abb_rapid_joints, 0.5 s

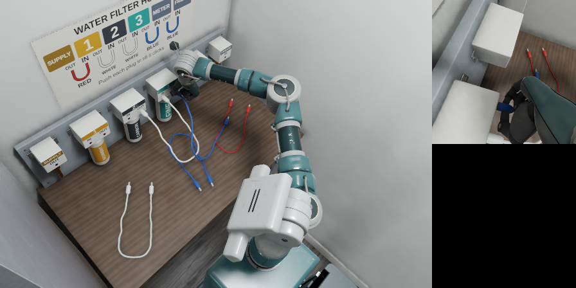R joints 106 45 -113 71 -90 77 -48, 674 -303 958, 34 43 -84, -13 -86 -49, 1, tips 14 35 105, 19 57 107, 7 45 62, -10 43 56, -22 42 50. Torso joints 641. Base. Camera 29 258 1916, 34 -45 -83, -71 -70 9
MoveAbsJ [106.0,45.1,-112.8,70.8,-89.9,76.9,-47.7], vmax, fine, tool0;
g_MoveTo 1.3;
Set_thumb [14.4,35.0,105.0];
Set_index [18.7,57.4,107.2];
Set_middle [6.5,45.0,62.2];
Set_ring [-10.1,43.0,56.1];
Set_little [-22.0,41.7,50.4];
Set_torso [640.6];
Set_base [0.0,0.0,0.0];

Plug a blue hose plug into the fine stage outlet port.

MoveAbsJ [104.9,42.2,-112.3,65.6,-88.3,78.0,-49.0], vmax, fine, tool0;
g_MoveTo 0.0;
Set_thumb [21.4,58.0,91.0];
Set_index [23.7,34.4,90.2];
Set_middle [6.5,45.0,62.1];
Set_ring [-10.1,43.0,56.2];
Set_little [-21.4,41.3,50.8];
Set_base [0.1,0.0,0.0];
